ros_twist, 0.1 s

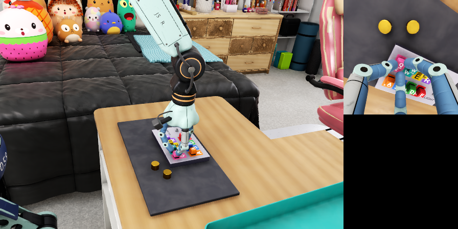R 496 -80 59, -2 2 -100, 4 100 2, 15, tips 0 -14 146, 15 6 146, -14 7 146. Base. Camera 240 -656 517, 33 81 -49, 94 -34 7

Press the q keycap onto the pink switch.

twist: {linear: {x: -0.058, y: -0.069, z: 0.062}, angular: {x: 0.00, y: -0.01, z: 0.04}}
gripper: {position: 0.036}
thumb: {thumb_x: 0.000, thumb_y: -0.047, thumb_z: -0.001}
index: {index_x: 0.035, index_y: 0.025, index_z: -0.001}
middle: {middle_x: -0.040, middle_y: 0.022, middle_z: -0.002}
cmd_vel: {linear: {x: 0.000, y: 0.000}, angular: {z: 0.00}}
